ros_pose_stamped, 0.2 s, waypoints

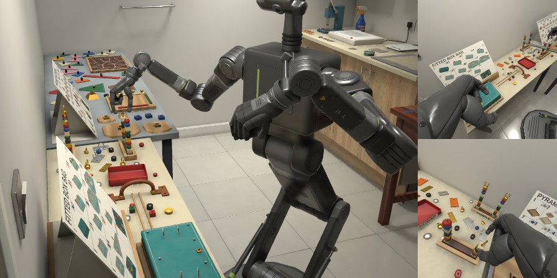R 242 -639 167, 10 22 -97, 91 -42 0, 25, tips 15 19 125, 15 75 126, 6 44 74, -9 41 66, -22 39 60. L 429 201 375, -27 -28 -92, -76 65 2, 29, tips 15 -16 124, 15 -78 125, 6 -44 74, -10 -41 66, -22 -39 59. Base. Camera 1232 872 826, -64 -65 -41, -71 70 1
right_pose: {position: {x: 0.2422, y: -0.6387, z: 0.1670}, orientation: {x: -0.836, y: -0.535, z: -0.104, w: 0.065}}
right_gripper: {position: 0.0254}
right_thumb: {thumb_x: 0.0147, thumb_y: 0.0188, thumb_z: 0.1249}
right_index: {index_x: 0.0154, index_y: 0.0748, index_z: 0.1258}
right_middle: {middle_x: 0.0061, middle_y: 0.0437, middle_z: 0.0743}
right_ring: {ring_x: -0.0095, ring_y: 0.0405, ring_z: 0.0660}
right_little: {little_x: -0.0217, little_y: 0.0389, little_z: 0.0599}
left_pose: {position: {x: 0.4290, y: 0.2011, z: 0.3754}, orientation: {x: 0.410, y: -0.890, z: 0.072, w: 0.186}}
left_gripper: {position: 0.0293}
left_thumb: {thumb_x: 0.0150, thumb_y: -0.0163, thumb_z: 0.1244}
left_index: {index_x: 0.0149, index_y: -0.0776, index_z: 0.1253}
left_middle: {middle_x: 0.0062, middle_y: -0.0436, middle_z: 0.0741}
left_ring: {ring_x: -0.0100, ring_y: -0.0407, ring_z: 0.0656}
left_little: {little_x: -0.0217, little_y: -0.0386, little_z: 0.0593}
base: {forward: 0.0000, left: 0.0000, turn_left: 0.000}

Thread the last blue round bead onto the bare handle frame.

right_pose: {position: {x: 0.2514, y: -0.6299, z: 0.2048}, orientation: {x: -0.841, y: -0.528, z: -0.099, w: 0.064}}
right_gripper: {position: 0.0284}
right_thumb: {thumb_x: 0.0147, thumb_y: 0.0166, thumb_z: 0.1250}
right_index: {index_x: 0.0153, index_y: 0.0765, index_z: 0.1257}
right_middle: {middle_x: 0.0060, middle_y: 0.0437, middle_z: 0.0744}
right_ring: {ring_x: -0.0095, ring_y: 0.0406, ring_z: 0.0661}
right_little: {little_x: -0.0207, little_y: 0.0391, little_z: 0.0601}
left_pose: {position: {x: 0.4292, y: 0.2012, z: 0.3754}, orientation: {x: 0.410, y: -0.890, z: 0.072, w: 0.186}}
left_gripper: {position: 0.0295}
left_thumb: {thumb_x: 0.0151, thumb_y: -0.0159, thumb_z: 0.1244}
left_index: {index_x: 0.0150, index_y: -0.0775, index_z: 0.1253}
left_middle: {middle_x: 0.0061, middle_y: -0.0435, middle_z: 0.0737}
left_ring: {ring_x: -0.0100, ring_y: -0.0406, ring_z: 0.0652}
left_little: {little_x: -0.0215, little_y: -0.0386, little_z: 0.0593}
